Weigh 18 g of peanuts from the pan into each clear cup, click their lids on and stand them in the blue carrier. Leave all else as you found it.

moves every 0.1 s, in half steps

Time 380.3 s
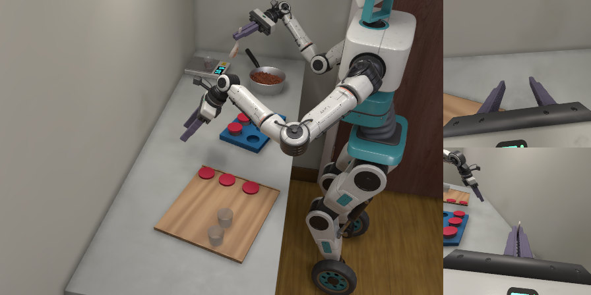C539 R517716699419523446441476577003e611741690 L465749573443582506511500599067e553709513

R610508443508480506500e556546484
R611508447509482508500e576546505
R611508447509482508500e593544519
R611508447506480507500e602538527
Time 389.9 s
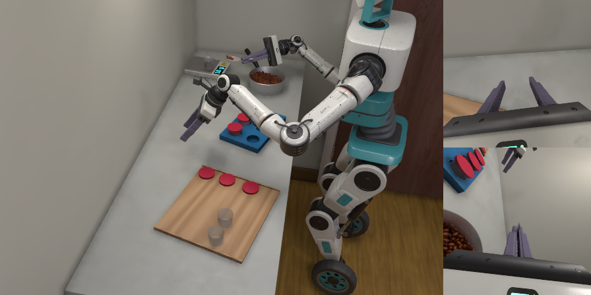C539 R522737687410511458473410534003e641759677 L465749573443582506511500599067e553709513

R406502529498516501500e435482500
R405504530498518499500e435478500
R409502531497518497500e436474502
R419498530492514494500e438470503
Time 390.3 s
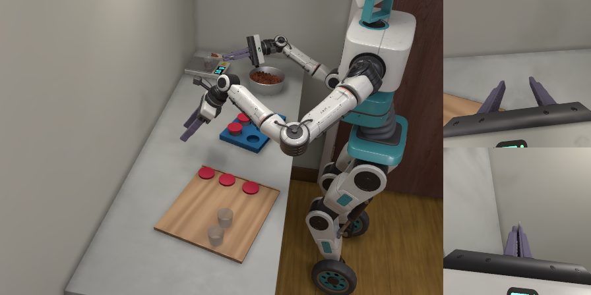C539 R500737694405511470477411540003e626754677 L465749573443582506511500599067e553709513

R444492529480510487500
R467486528470506482500
R481484526463502480500
R484482530460502478500
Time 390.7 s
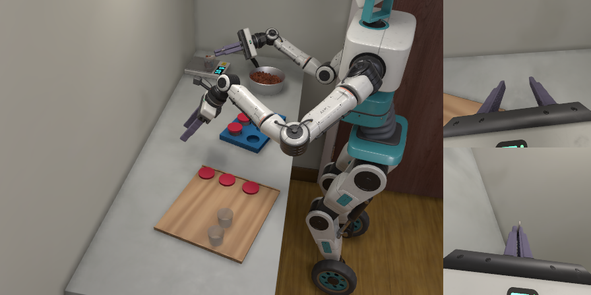C539 R493735699406516470469424557003e616748681 L465749573443582506511500599067e553709513

R486480529462500478500
R486478529467500480500
R485478527470500482500
R485478527470500484500
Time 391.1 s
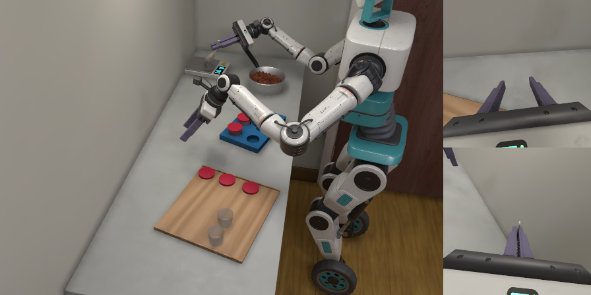C539 R489729706409522464458451576003e608740687 L465749573443582506511500599067e553709513

R485478527472500483500
R485480527473502485500
R484482530473502485500
R484484532473500485500
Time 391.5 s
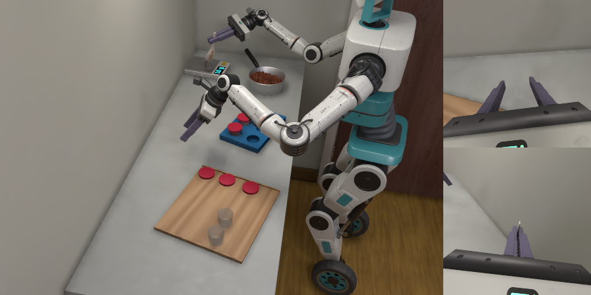C539 R485725713412525460454473585003e602731694 L465749573443582506511500599067e553709513

R484484532473500485500
R484488530475500484500
R486490525478502488500
R490494522482502489500
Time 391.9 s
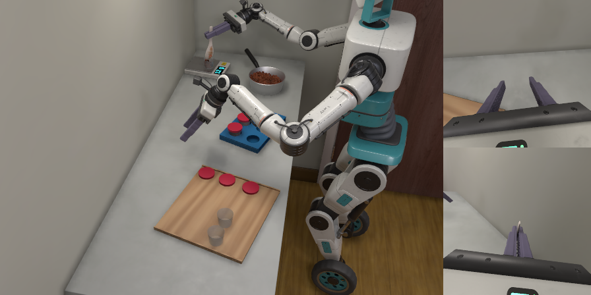C539 R482723718415526455452495588003e598719702 L465749573443582506511500599067e553709513

R492496515488500493500
R495496510493500496500
R497500505
hold
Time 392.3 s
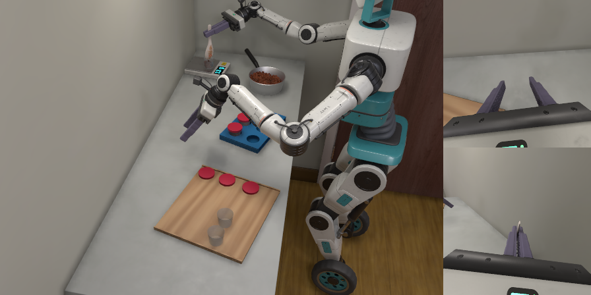C539 R481722720415526453452501588003e596713705 L465749573443582506511500599067e553709513

hold
hold
R502490493503500503500
R509478487508500506500
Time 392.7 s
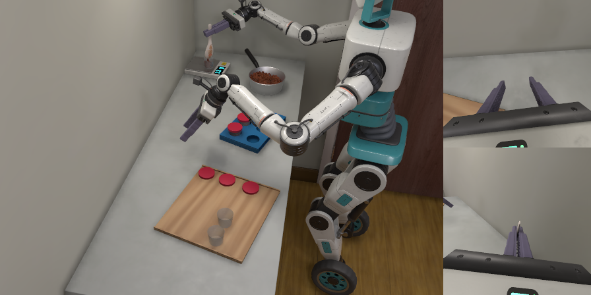C539 R481721720415526454452499588003e597714705 L465749573443582506511500599067e553709513

R521466473515498508500e504540472
R541462461520494511500e510552464
R571474450516490512500
R598492442511484509500
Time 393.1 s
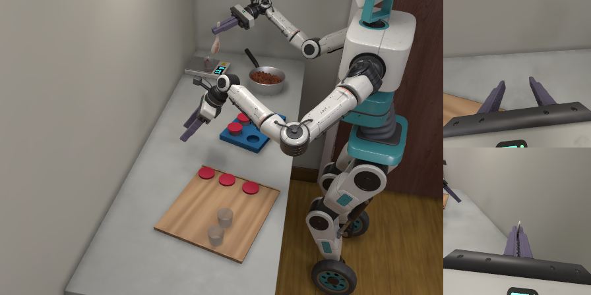C539 R491715712415526455450485585003e600727697 L465749573443582506511500599067e553709513

R611504438509480508500
R614506440509480508500e550566471
R614508442507480508500e549558469
R614508442506480507500e550550473
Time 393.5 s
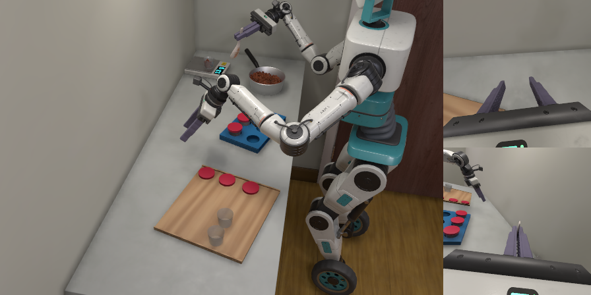C539 R518716698420524445440475576003e612742690 L465749573443582506511500599067e553709513

R615508444508480506500e566550491
R615508444509480508500e587548512
R615508444509480508500e600544523
R615508444508480506500e602536520
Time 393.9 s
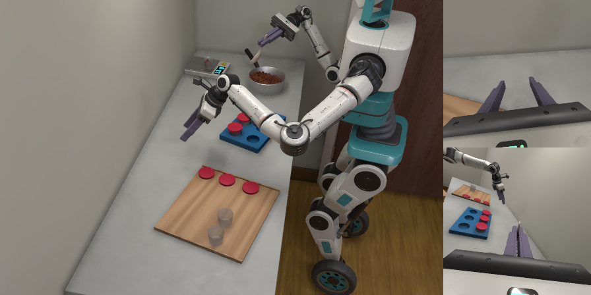C539 R540717687425524438434467568003e630753690 L465749573443582506511500599067e553709513

R615510445508480506500e599528511
R608514450506480507500e598520507
R576532467498484499500e578516496
R540552486491490490500e550512485
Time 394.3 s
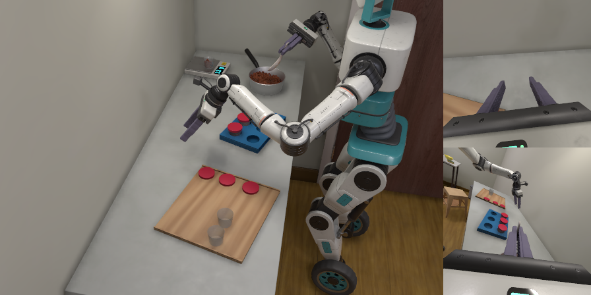C539 R563723677433524429426465558003e650758691 L466749573443582506511500599067e553709513

R514566498493496490500e534510480
R501570502496498493500e528508475
R497564503e522506477
R495554504
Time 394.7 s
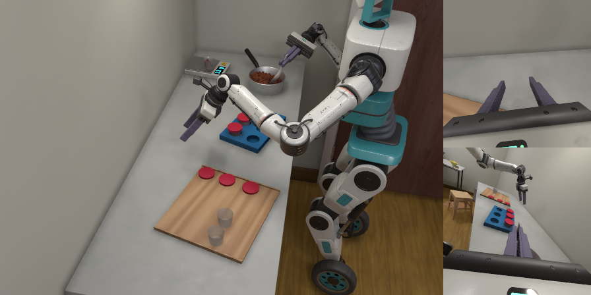C539 R563737677436524427424470557003e656760686 L465749573443582506511500599067e553709513

R492540507505502503500
R486526510507500508500
R482516516509500510500
R478508517510500512500
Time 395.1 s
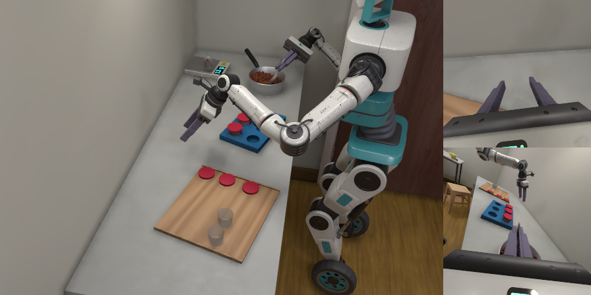C539 R561742679434524428426463556003e657760685 L465749573443582506511500599067e553709513

R478506517510502514500
R478506517510502514500
R478506517510500514500
R478504517509500510500
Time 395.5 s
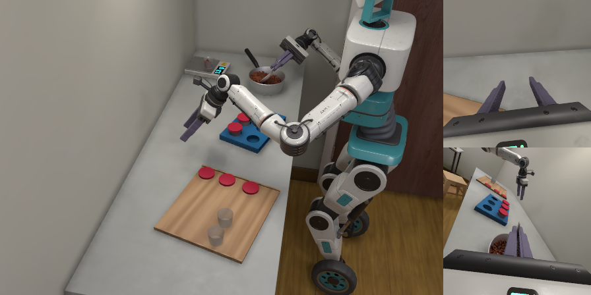C539 R555744683432522430430451553003e654760686 L465749573443582506511500599067e553709513

R478492517504498499500
R480476516496494487500
R492462507499490484500e455482545
R503454495505488488500
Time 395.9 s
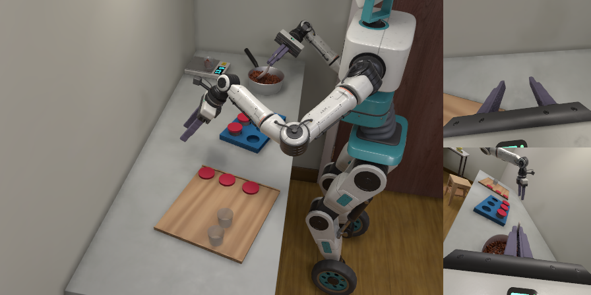C539 R552738685438528427424457548003e647757694 L465749573443582506511500599067e553709513

R513460488510492499500
R523476485512494511500
R529498479516498525500
R534514475521502538500
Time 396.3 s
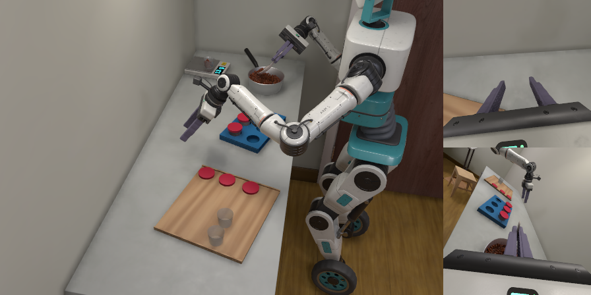C539 R557734682436529429429443540003e648757695 L465749573443582506511500599067e553709513

R538526474526504547500e573526420
R536532475528504552500e573520406
R531534476527502550500e565512408
R524536481526502547500
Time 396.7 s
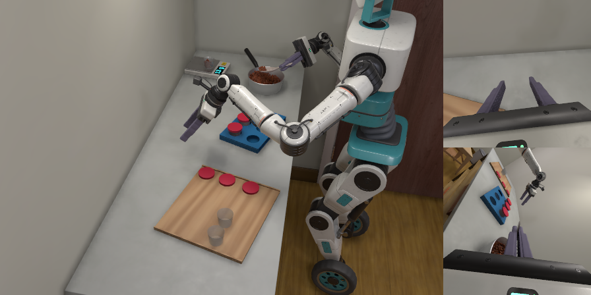C539 R564740677426518435454416529003e664761676 L465749573443582506511500599067e553709513

R515532487522502539500
R510526491517502530500
R505518494512502521500
R503510497508500512500
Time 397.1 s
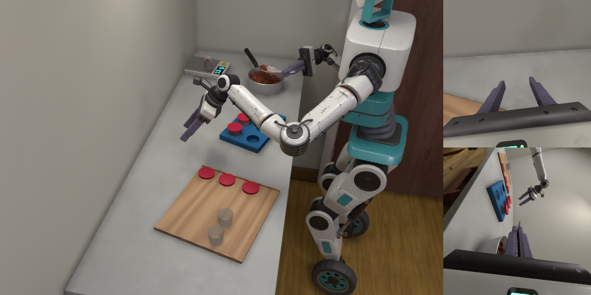C539 R567746674422507438477404517003e670761665 L465749573443582506511500599067e553709513

R502504499504500505500
R500502500
hold
hold
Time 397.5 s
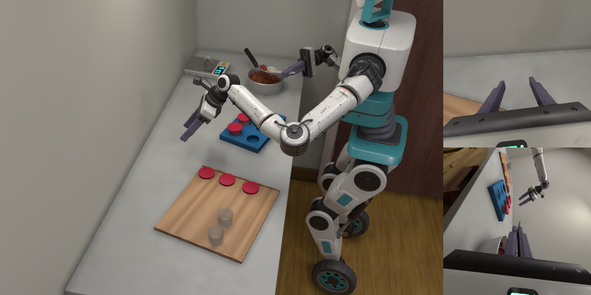C539 R567747674422507438478404516003e671760664 L465749573443582506511500599067e553709513

hold
R500496500499500496500
R500492500496500493500
R500486500492498486500
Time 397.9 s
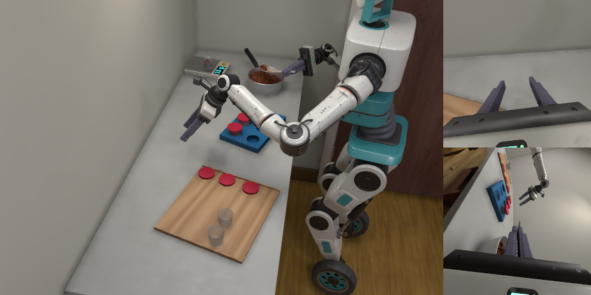C539 R567746674422509438474405519003e671761665 L465749573443582506511500599067e553709513

R500478500487498477500
R499472502482498468500e479502542
R495468506479496462500e466502556
R490464507475496457500e456498569
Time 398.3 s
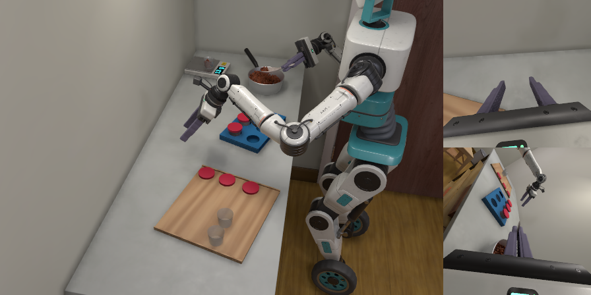C539 R566739675427519434451418530003e667761674 L465749573443582506511500599067e553709513

R484466511474496455500e447492576
R481470512475496457500e443488575
R479474512478496459500e442484567
R479480512481498464500e451482554
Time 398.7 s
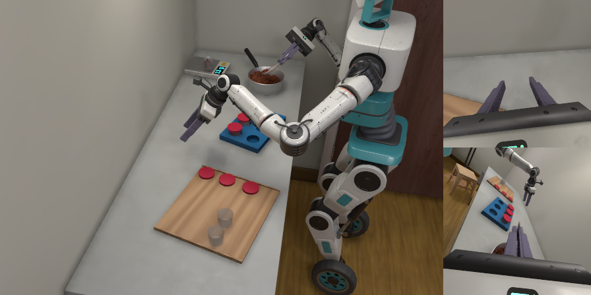C539 R562733678438529428427445540003e654759690 L465749573443582506511500599067e553709513

R482486509484500473500e472480548
R488492508489500482500e491484540
R493496506495500491500e500488529
R498500501500500500500
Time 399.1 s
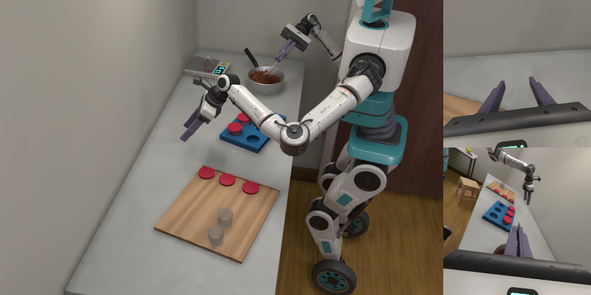C539 R559731679441532425421456543003e651755699 L465749573443582506511500599067e553709513

R505502496502502508500
R511506495507502517500
R514512492514502525500
R516518489518504534500
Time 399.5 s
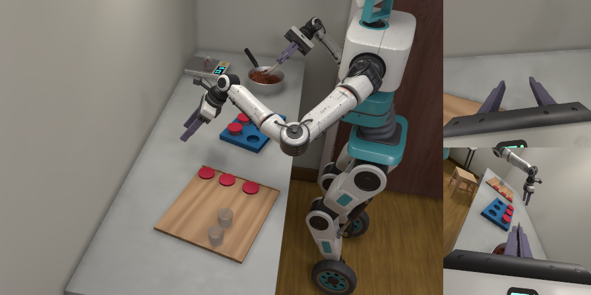C539 R562733678436528429430442541003e656757695 L465749573443582506511500599067e553709513

R516524489522504541500
R514528492524504545500
R510530493523504543500
R507528494519504538500e531506435
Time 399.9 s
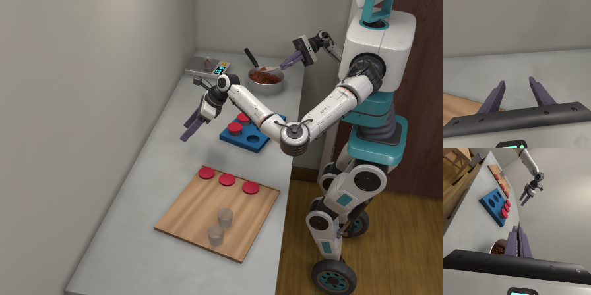C539 R564739676427518434451419532003e668760680 L465749573443582506511500599067e553709513

R503524497517504528500e518504447
R499518498512502519500
R500510500508500512500
R500504500
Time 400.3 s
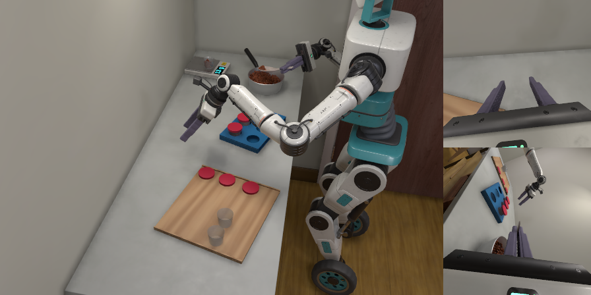C539 R565743676423511437467409525003e670761672 L465749573443582506511500599067e553709513

hold
hold
hold
R499496498497500497500
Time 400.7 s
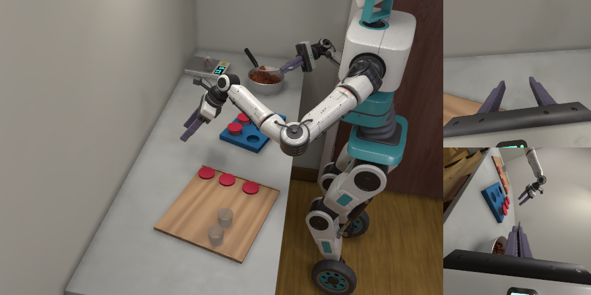C539 R565743676423511437466409525003e670761672 L465749573443582506511500599067e553709513

R499490496494500493500
R498484492490500486500
R495476489483500478500
R488468489477502471500
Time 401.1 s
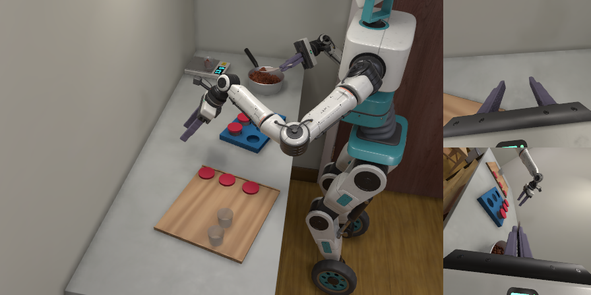C539 R564738674425515436455418534003e669761675 L465749573443582506511500599067e553709513

R484464488473502466500
R482464489470500463500
R479464492470500461500e445496541
R473470493470500461500e438492539
